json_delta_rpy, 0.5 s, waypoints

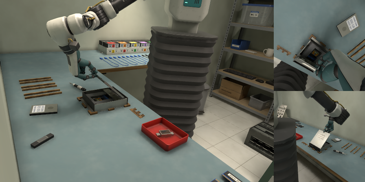R 278 -436 949, -53 74 -42, 16 -40 -90, 0, tips 14 40 123, 25 51 125, 5 53 124, -10 43 56, -21 38 53. Base. Camera 1077 -322 1226, -91 9 -40, 5 99 9

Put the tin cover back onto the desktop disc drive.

{"arm": {"position": {"x": 13.1, "y": -21.6, "z": -40.8}, "rotation": {"roll": -0.9, "pitch": -0.4, "yaw": 0.1}, "thumb": {"thumb_x": 2.2, "thumb_y": 17.4, "thumb_z": -7.4}, "index": {"index_x": -3.6, "index_y": -9.2, "index_z": -3.3}, "middle": {"middle_x": 0.7, "middle_y": -7.6, "middle_z": -4.1}, "ring": {"ring_x": -0.1, "ring_y": 0.1, "ring_z": -0.4}, "little": {"little_x": 0.4, "little_y": 0.3, "little_z": -0.3}}, "base": {"forward": 0.0, "left": 0.1, "turn_left": 0.0}}
